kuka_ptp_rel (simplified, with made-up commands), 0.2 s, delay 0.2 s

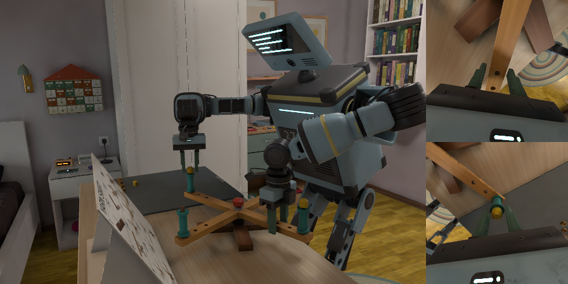R joints 116 20 -86 77 -90 95 -6, 571 -100 153, 0 -2 -100, 89 -45 1, 34. L joints 132 44 -124 104 -82 67 -23, 495 254 59, 0 1 -100, -98 -21 0, 46. Torso joints 430. Base. Camera 1079 838 482, -53 -82 -22, -84 55 -3

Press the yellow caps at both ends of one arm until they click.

R: PTP_REL {A1 0.93, A2 -0.06, A3 0.49, A4 -0.13, A5 0.64, A6 0.97, A7 -0.01}
L: PTP_REL {A1 1.97, A2 0.62, A3 1.11, A4 0.62, A5 1.52, A6 2.28, A7 -0.35}
